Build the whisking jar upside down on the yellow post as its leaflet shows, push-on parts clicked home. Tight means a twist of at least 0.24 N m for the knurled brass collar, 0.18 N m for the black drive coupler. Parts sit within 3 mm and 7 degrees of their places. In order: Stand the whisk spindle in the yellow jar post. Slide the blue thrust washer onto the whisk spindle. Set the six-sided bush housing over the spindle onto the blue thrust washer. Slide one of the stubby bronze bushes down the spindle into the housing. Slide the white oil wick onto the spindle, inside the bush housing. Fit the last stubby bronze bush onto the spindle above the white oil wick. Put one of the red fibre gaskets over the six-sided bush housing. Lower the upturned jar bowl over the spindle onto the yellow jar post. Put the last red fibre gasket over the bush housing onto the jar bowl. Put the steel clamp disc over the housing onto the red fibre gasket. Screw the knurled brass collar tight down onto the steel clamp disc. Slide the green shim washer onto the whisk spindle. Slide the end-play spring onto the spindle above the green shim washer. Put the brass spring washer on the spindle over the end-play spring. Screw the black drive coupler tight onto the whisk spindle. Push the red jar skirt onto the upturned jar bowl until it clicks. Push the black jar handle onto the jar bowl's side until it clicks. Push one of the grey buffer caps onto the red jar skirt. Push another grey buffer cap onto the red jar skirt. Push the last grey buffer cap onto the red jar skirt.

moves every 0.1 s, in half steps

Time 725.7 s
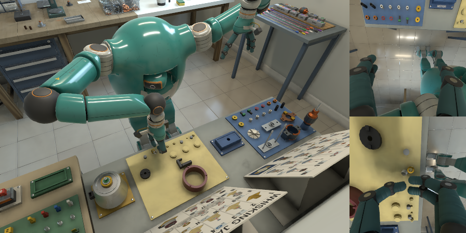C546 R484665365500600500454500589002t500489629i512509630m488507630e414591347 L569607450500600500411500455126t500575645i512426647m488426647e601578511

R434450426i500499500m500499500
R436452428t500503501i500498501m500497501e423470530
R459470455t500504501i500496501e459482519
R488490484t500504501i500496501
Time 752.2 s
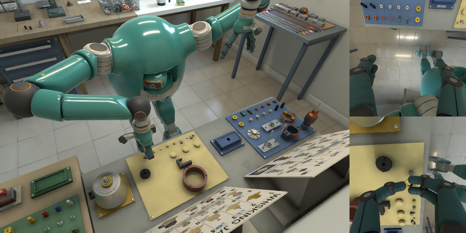C546 R473662357501600500454500589003t500488629i512509631m488508631e400589351 L569607450500600500411500455126t500575645i512426647m488426647e600577512

R444452429
R444452431
R446452431
R446450431e467480525
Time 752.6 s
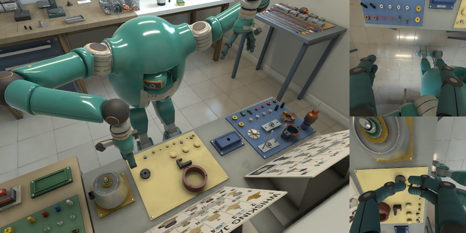C546 R461651342501600500454500589003t500488629i512509631m488508631e388586358 L569607450500600500411500455126t500575645i512426647m488426647e600577512

R446452433
R446452433
R450458437500500502500
R463480453
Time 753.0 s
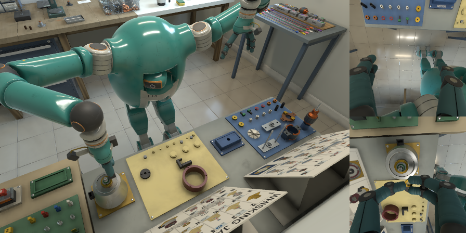C546 R449641328501600500454500589003t500488629i512509631m488508631e383583362 L569607450500600500411500455126t500575645i512426647m488426647e600577512

R479502473
R490508486
R498504496
hold
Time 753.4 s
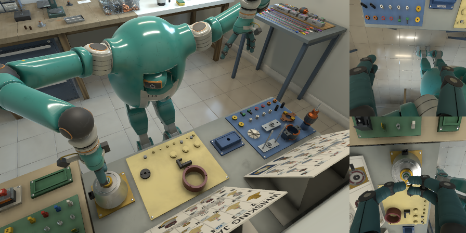C546 R446641325500600500453500589003t500488629i512509631m488508631e382584362 L569607450500600500411500455126t500575645i512426647m488426647e600577512

hold
hold
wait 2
R502508498500500502500
R504516496498500504500
